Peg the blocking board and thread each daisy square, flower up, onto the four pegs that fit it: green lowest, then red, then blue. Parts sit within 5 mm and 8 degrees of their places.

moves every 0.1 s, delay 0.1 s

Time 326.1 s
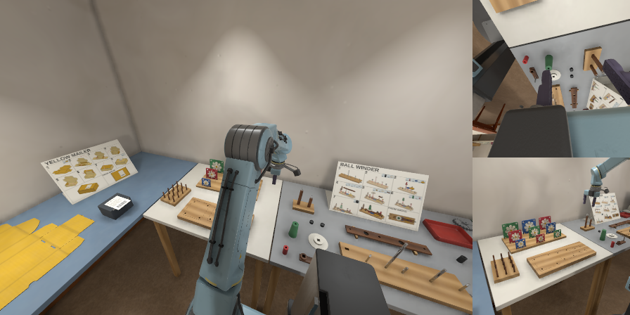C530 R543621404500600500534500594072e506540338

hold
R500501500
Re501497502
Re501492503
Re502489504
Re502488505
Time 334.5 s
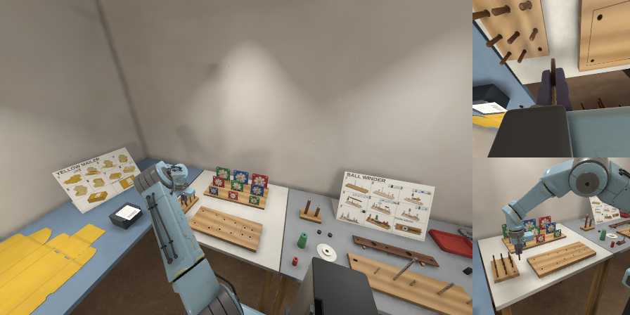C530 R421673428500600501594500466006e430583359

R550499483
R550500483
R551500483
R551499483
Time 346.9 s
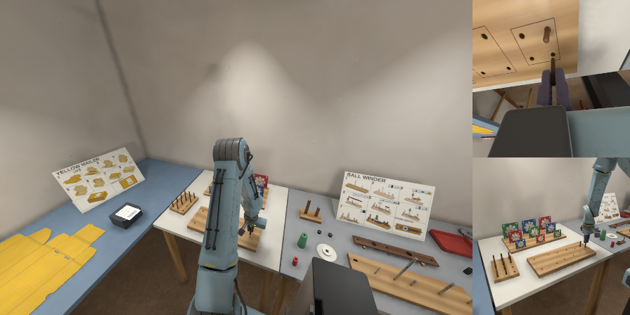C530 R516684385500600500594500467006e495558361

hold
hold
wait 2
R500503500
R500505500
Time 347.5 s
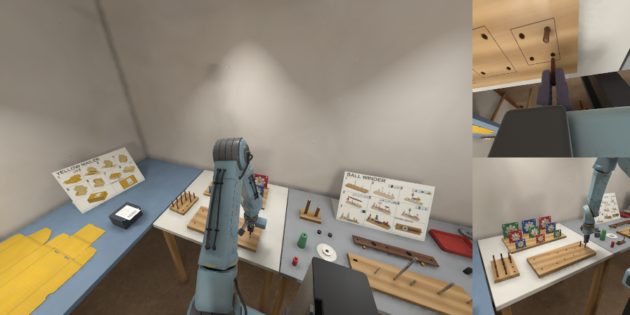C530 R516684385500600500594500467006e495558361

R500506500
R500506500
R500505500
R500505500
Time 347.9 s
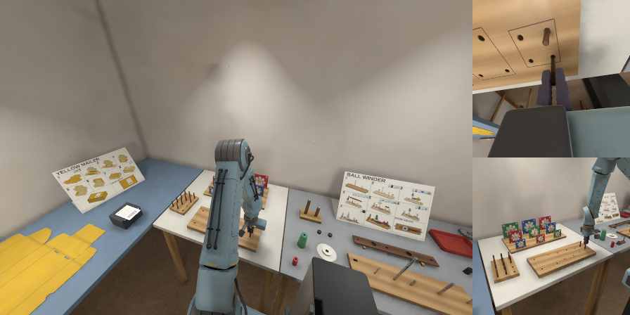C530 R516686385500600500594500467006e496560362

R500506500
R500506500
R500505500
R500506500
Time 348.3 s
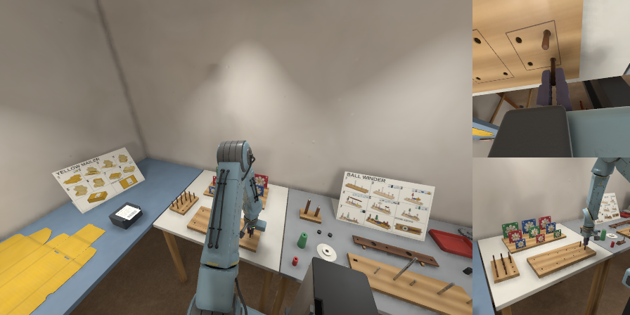C530 R516689385500600500594500467006e497561364

R500506500
R500506500
R500505500
R500504500
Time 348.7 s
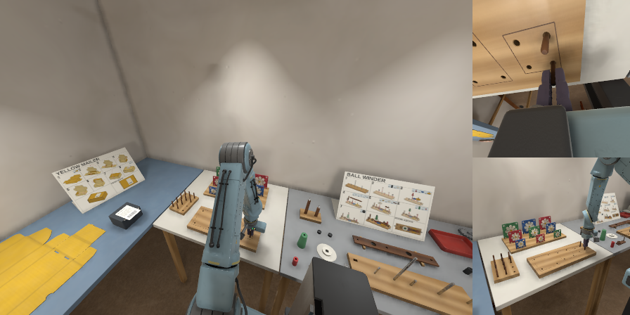C530 R516691385500600500594500467006e499563365

hold
R500501500
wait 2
R500501500500500500513
hold
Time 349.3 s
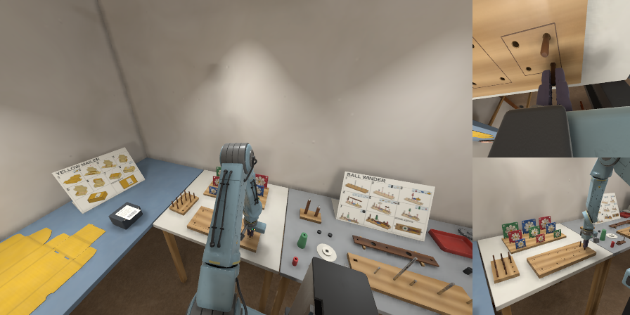C530 R516692385500600500594500467006e499564365

hold
hold
R500494500
R499484501
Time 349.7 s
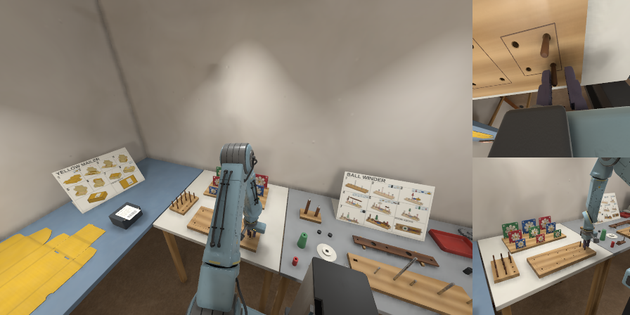C530 R516693385500600500594500467020e499564365

R495472503e477481488
R489462506
R480464512501498499500
R469477521501497499500
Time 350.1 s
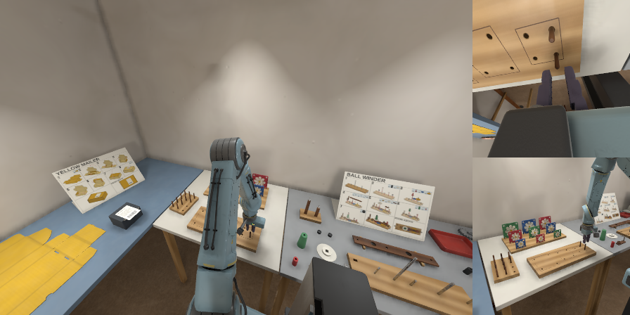C530 R513681386500600500594500467020e491557360

R461491527501497500500
R458498529501497500500
R457499529501497500500
R456500529501496500500
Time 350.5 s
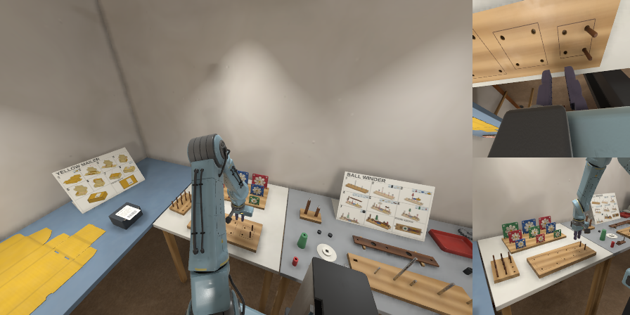C530 R498675397501600502596500471020e475555358

R457501529501496500500
R458500529501497500500
R457500529501497500500
R457500529501497500500
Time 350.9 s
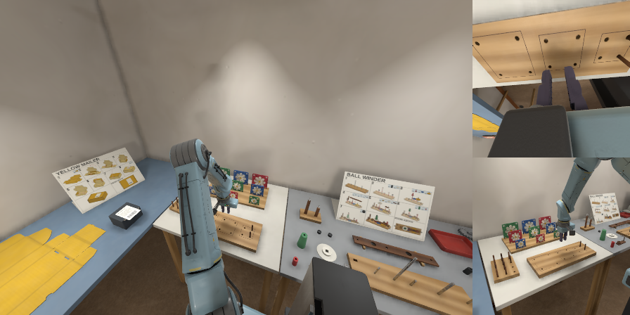C530 R479675410501600503597500476020e461561360

R457500529502497500500
R458500528502496500500
R457500528501496500500
R457500529501497500500
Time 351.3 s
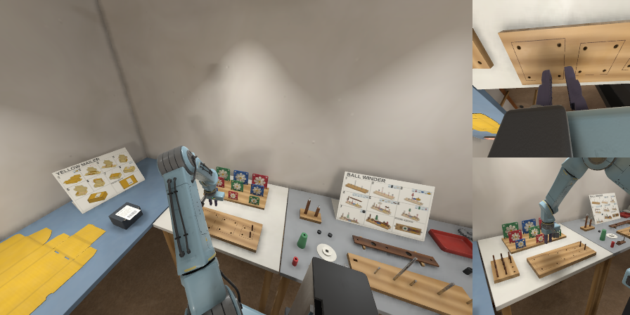C530 R460675422501600505598500481020e450568361

R457500529502497500500
R457500529502497500500
R458500529501497500500
R458500529501497500500
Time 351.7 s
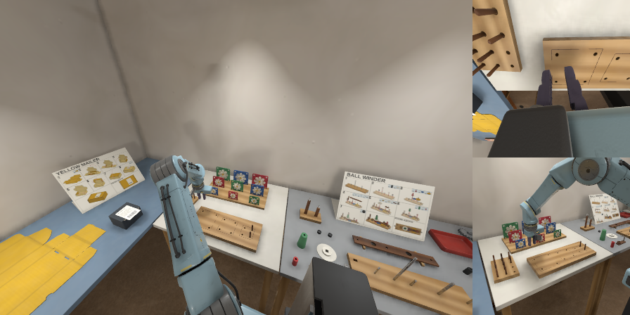C530 R441675435501600507599500486020e441579364

R459503528502496500500
R460510526
R470517521501498500500
R484522512e503530510
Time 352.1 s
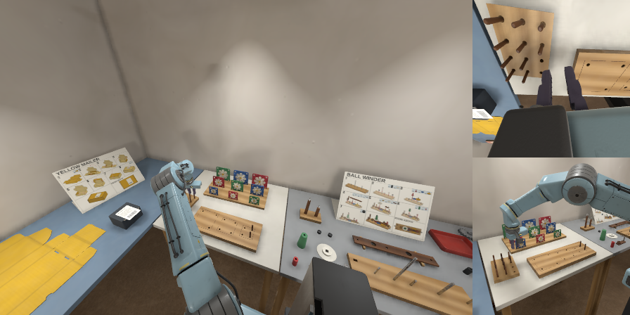C530 R422676447501600508600499491020e436595369

R496518504
R500509501
hold
hold
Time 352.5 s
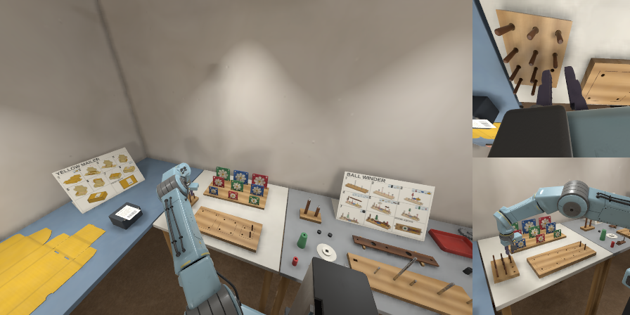C530 R418683450501600508600499492020e437604372

hold
hold
R500507500
R501513501500499500500
R501518501
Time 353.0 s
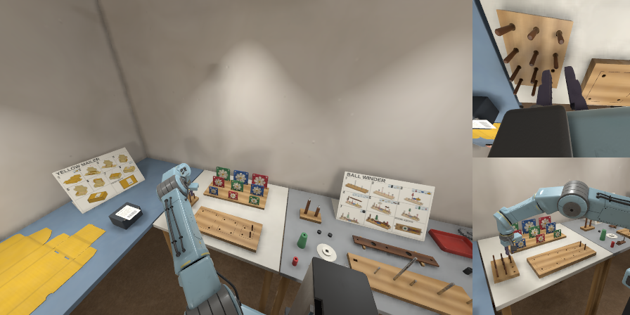C530 R418684450501600509600499492020e437605372

R502518500
R502516499
R502509500
R502504500
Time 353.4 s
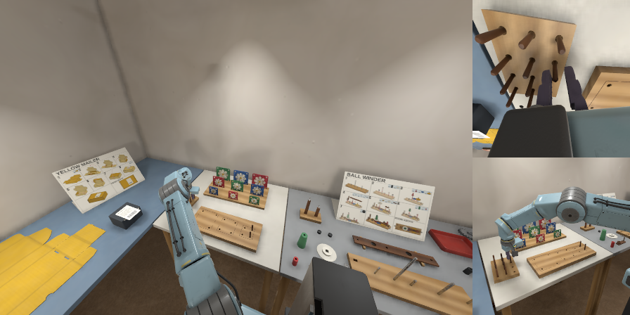C530 R419692450501600509600499493020e437609373

R501502500
hold
hold
hold
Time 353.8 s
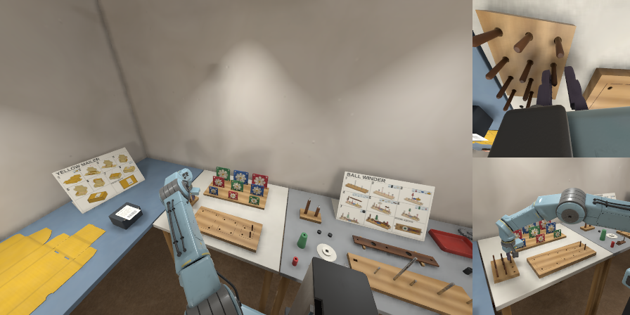C530 R419693450501600509600499493020e437610373

R500500500500500500480
hold
hold
hold
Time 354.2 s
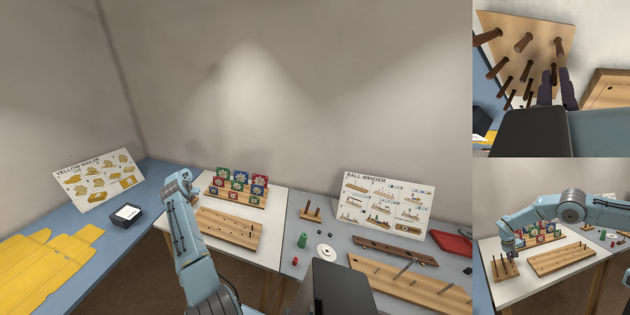C530 R419693450501600509600499493008e437610373

hold
hold
R500498500
R500492500
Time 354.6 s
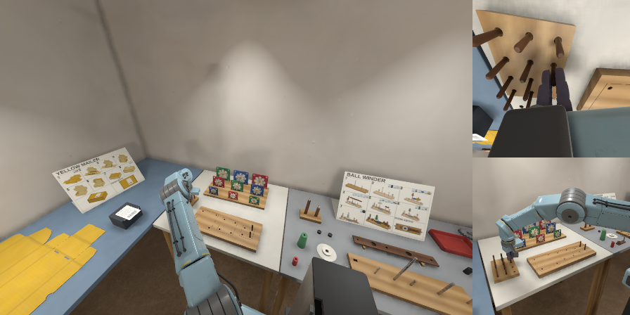C530 R419693450501600509600499493007e437610373

R500483500
R501472499
R505463497
R517463490
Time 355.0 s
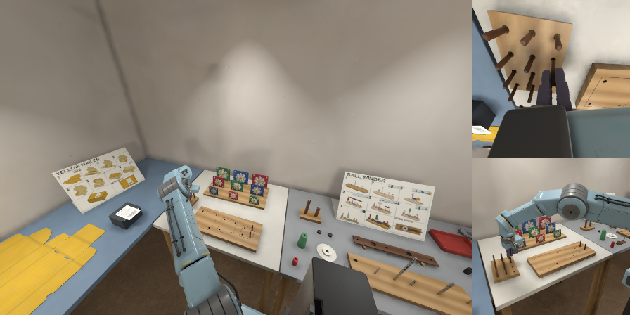C530 R419686450501600509600500493007e437605372

R530469483
R540482477
R545493474
R547499473
